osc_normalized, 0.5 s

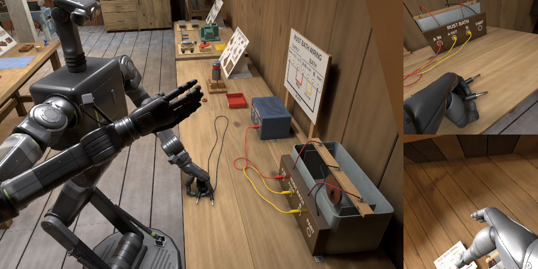R 401 -180 523, 25 96 9, 86 -26 43, 96, tips 15 -12 123, 21 106 124, 4 106 125, -13 107 122, -28 104 102. L 393 -12 -4, 7 -39 -92, -98 -17 0, 8, tips 18 -30 106, 18 -62 108, 7 -43 74, -10 -41 66, -21 -39 59. Base. Camera 649 -824 840, -23 80 -55, 97 26 -3

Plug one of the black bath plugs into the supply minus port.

[0.002, 0.000, -0.001, 0.000, 0.000, 0.000, -1.00, 0.000, 0.000, 0.000, 0.000, 0.000, 0.000, 0.000, 0.000, 0.000, 0.000, 0.000, 0.000, 0.000, 0.000, 0.000, 0.015, 0.003, 0.003, 0.000, 0.000, 0.000, 1.00, 0.001, -0.026, -0.004, 0.001, 0.029, -0.005, 0.000, 0.000, 0.000, 0.000, 0.000, -0.007, 0.000, 0.000, 0.000, 0.000, 0.000, 0.000]
